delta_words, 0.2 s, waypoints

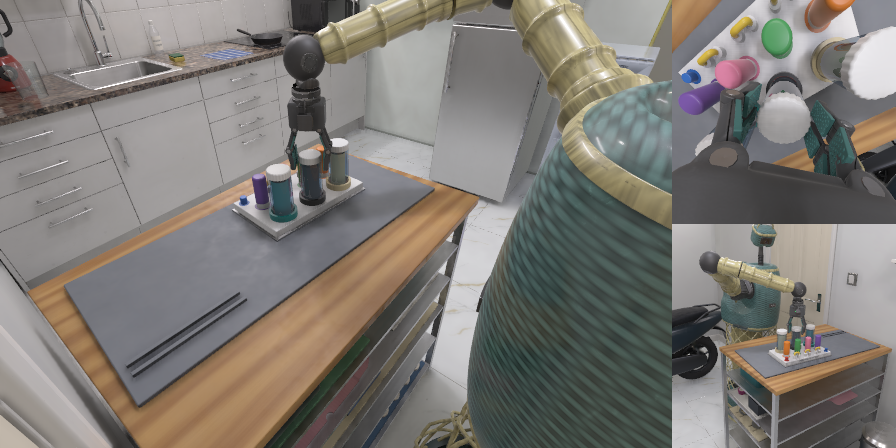R -70 399 800, -1 100 0, 100 1 -6, 66. Base. Camera 546, -1 60 80, 100 2 0

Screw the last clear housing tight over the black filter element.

R away 1 ccw 26 B500500500
